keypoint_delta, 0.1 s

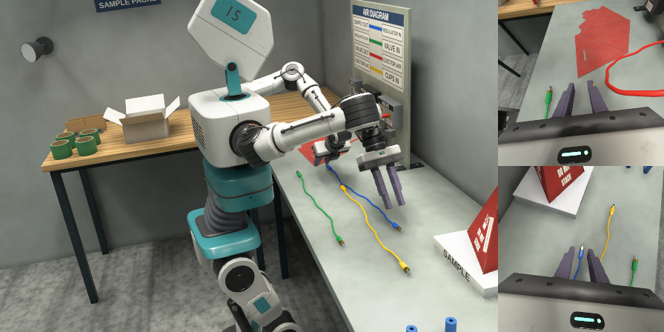R 347 717 1270, 18 84 -52, -95 0 -32, 32. L 191 754 1723, -19 68 71, 97 1 26, 32. Base. Camera 795, -5 39 92, 99 12 0

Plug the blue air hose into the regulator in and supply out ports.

R502517491496500498495500501 L522503504501500500501500501 B500500500
